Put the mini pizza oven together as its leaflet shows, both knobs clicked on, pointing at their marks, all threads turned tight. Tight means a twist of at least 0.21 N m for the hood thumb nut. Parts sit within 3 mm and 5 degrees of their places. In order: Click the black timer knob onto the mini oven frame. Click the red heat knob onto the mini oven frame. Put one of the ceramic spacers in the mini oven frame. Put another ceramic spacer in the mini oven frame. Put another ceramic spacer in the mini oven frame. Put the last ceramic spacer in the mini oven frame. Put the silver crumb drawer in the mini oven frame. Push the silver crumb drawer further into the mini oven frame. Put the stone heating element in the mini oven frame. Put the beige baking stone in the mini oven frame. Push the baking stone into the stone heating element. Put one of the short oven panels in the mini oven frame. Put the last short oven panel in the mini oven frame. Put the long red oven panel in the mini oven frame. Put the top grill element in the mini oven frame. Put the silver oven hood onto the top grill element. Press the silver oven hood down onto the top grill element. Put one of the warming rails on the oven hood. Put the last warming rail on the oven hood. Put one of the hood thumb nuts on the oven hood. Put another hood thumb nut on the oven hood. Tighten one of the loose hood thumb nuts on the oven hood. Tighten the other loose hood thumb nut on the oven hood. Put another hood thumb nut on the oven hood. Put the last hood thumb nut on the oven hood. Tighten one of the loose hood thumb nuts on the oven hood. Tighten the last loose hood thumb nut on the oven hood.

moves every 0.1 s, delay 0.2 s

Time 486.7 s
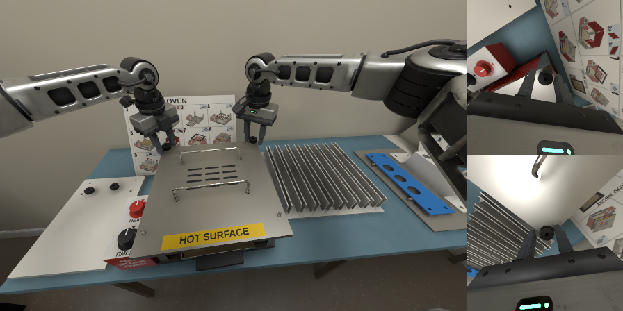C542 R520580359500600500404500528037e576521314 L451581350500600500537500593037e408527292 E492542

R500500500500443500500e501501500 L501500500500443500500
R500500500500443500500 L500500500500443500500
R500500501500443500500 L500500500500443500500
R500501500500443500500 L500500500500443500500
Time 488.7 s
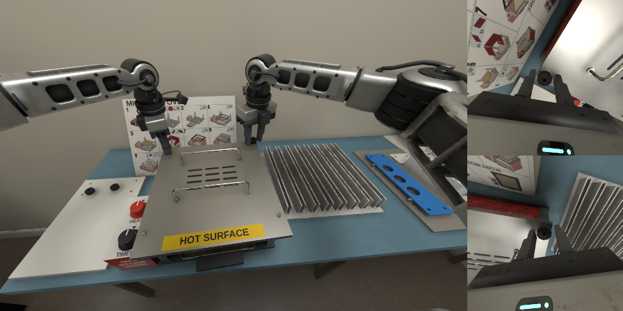C542 R520581359500600500584500554036e576527314 L451581350500600500545500411035e408524292 E492542

hold
R501500501500504500500 L500500499500504500500
R501500501500524500500 L500500499500524500500
R501500501500545499500e500496499 L500500499500545500500
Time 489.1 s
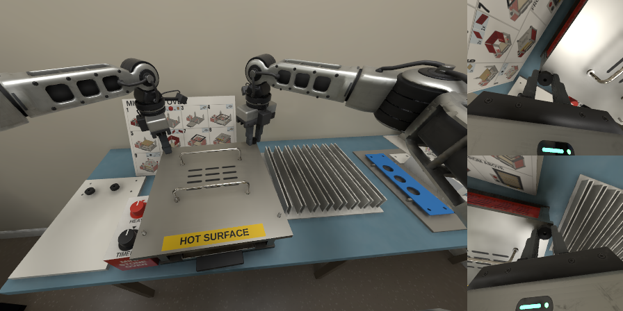C542 R520581359500600500585500553025e577527314 L451581351500600500544500410027e409524292 E492542

R501500501500555499500 L500500499500555500500
R502500501500557500500 L500500499500558500500
R502500501500558500500 L500500499500558500500
R503500501500558499500 L500500499500558501500
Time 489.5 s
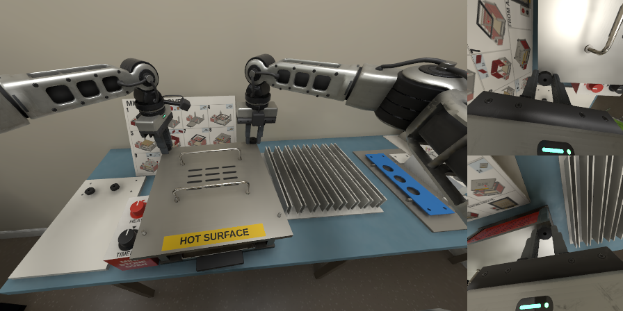C542 R519581359499600500599501483025e576526314 L451582351500600500473500404027e408525292 E492542

R503500501500558499500 L500500499500558501500
R503500501500559499500e500494499 L500500500500558500500
R504500500500559499500 L500500500500557500500
R504500500500558499500 L500500500500557501500e500500500
